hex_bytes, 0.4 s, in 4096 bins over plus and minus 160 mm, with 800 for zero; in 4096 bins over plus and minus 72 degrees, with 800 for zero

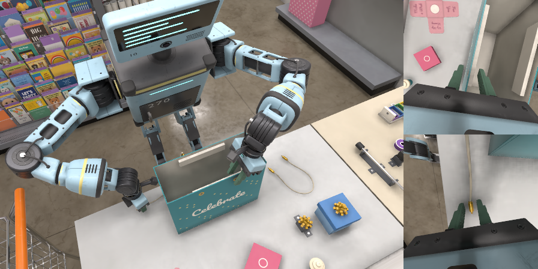R -298 1027 442, 0 100 0, 65 0 -76, 28. L 62 776 426, -35 92 -17, -41 1 91, 34. Base. Camera 1043, -4 79 61, 100 5 0

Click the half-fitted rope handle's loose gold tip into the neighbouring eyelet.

8017F782B8057FB7FCBFA800800800800800800B13800800800
